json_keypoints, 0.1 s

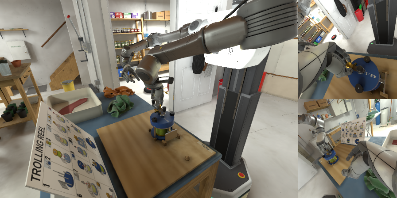R 537 -301 212, -41 71 -57, 87 50 0, 21, tips 14 25 134, 17 77 135, 7 47 80, -11 44 71. L 543 12 168, -1 1 -100, 64 77 0, 20, tips 15 -32 134, 26 -68 135, 6 -69 135, -10 -44 71. Base. Camera 852 558 498, -39 -82 -43, -89 44 -4
{"right": {"points": [586.4, -386.7, 281.0, 519.4, -311.6, 212.5, 554.8, -291.2, 212.4], "thumb": [14.3, 24.5, 134.2], "index": [16.6, 76.6, 135.3], "middle": [6.6, 46.6, 80.1], "ring": [-10.8, 43.9, 71.3]}, "left": {"points": [543.5, 11.3, 287.9, 555.8, 27.6, 168.0, 529.8, -3.3, 167.9], "thumb": [15.5, -31.9, 134.3], "index": [25.9, -68.2, 135.3], "middle": [6.5, -68.8, 134.8], "ring": [-10.5, -43.6, 71.1]}, "base": [0.0, 0.0, 0.000]}

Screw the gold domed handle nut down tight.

{"right": {"points": [586.2, -385.8, 281.3, 519.2, -310.8, 212.8, 554.5, -290.4, 212.7], "thumb": [14.4, 24.4, 134.2], "index": [16.1, 76.8, 135.2], "middle": [6.6, 46.8, 80.4], "ring": [-10.8, 44.0, 71.0]}, "left": {"points": [543.5, 12.3, 288.1, 551.9, 20.8, 168.0, 533.7, 4.7, 168.1], "thumb": [16.4, -39.7, 132.5], "index": [25.7, -67.2, 135.1], "middle": [6.5, -67.3, 134.4], "ring": [-10.5, -43.6, 68.1]}}
